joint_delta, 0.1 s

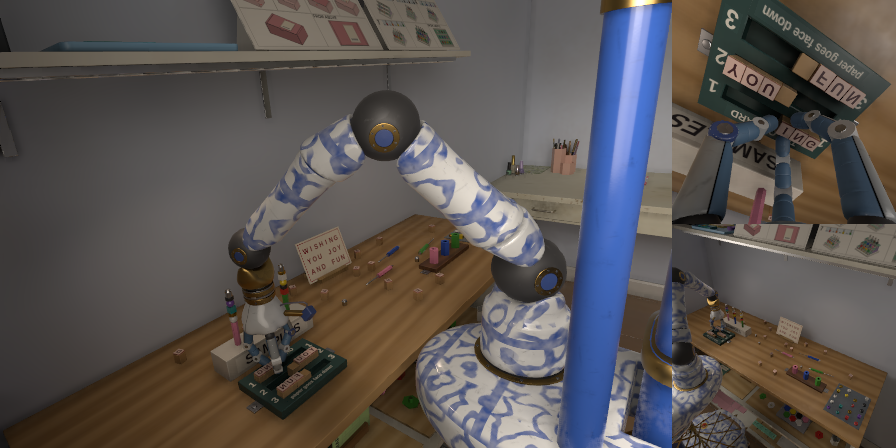R joints -51 36 -24 102 15 47 -68, 455 244 36, 0 -6 -100, 2 100 -6, 20, tips 0 -17 145, 17 8 146, -17 8 146. Torso joints 475. Base. Camera -120 653 546, 64 -70 -32, -75 -65 -9

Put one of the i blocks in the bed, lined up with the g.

R500500500500500500500505t500497500i501501500m498502500 B500500500
